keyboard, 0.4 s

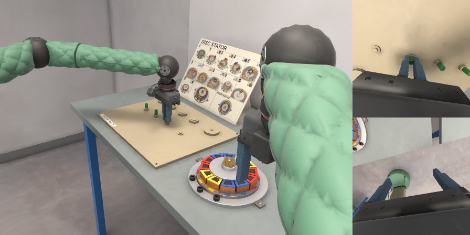R 151 314 382, 0 100 0, 57 0 -82, 110. L -29 547 1115, 0 100 0, -57 0 82, 13. Camera 1437, 1 44 90, 100 -2 0

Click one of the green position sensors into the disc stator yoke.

L> d1 r30 s3 x13
